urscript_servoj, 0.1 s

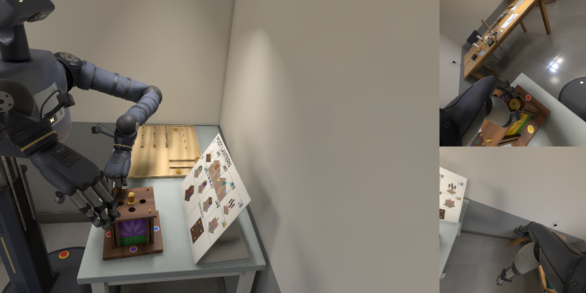R joints 95 95 -63 126 82 -90 45, 400 -421 417, 0 0 -100, 97 -26 0, 96, tips 15 -12 123, 21 106 124, 4 106 125, -13 107 122, -28 104 102. L joints 68 24 -88 120 70 -57 0, 321 -73 171, -1 0 -100, 9 100 0, 29, tips 15 -24 124, 24 -69 125, 6 -69 125, -10 -40 63, -21 -39 58. Torso joints 765. Base. Camera 615 -836 817, 5 87 -50, 99 1 11
servoj([1.6510, 1.6582, -1.0981, 2.2062, 1.4318, -1.5648, 0.7784]) # right
rq_move(0) # right
set_thumb([0.015, -0.012, 0.123]) # right
set_index([0.021, 0.106, 0.124]) # right
set_middle([0.004, 0.106, 0.125]) # right
set_ring([-0.013, 0.107, 0.122]) # right
set_little([-0.028, 0.104, 0.102]) # right
servoj([1.1903, 0.4112, -1.5358, 2.0994, 1.2135, -1.0005, 0.0071]) # left
rq_move(177) # left
set_thumb([0.015, -0.024, 0.124]) # left
set_index([0.024, -0.069, 0.125]) # left
set_middle([0.006, -0.069, 0.125]) # left
set_ring([-0.010, -0.040, 0.063]) # left
set_little([-0.021, -0.039, 0.058]) # left
set_torso([0.765])
set_base([0.000, 0.000, 0.0000])

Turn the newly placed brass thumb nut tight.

servoj([1.6516, 1.6581, -1.0974, 2.2039, 1.4323, -1.5656, 0.7761]) # right
servoj([1.0238, 0.3859, -1.4418, 2.2266, 0.7900, -1.2406, 0.5499]) # left
set_index([0.024, -0.068, 0.125]) # left
set_ring([-0.010, -0.040, 0.065]) # left
set_little([-0.021, -0.039, 0.059]) # left
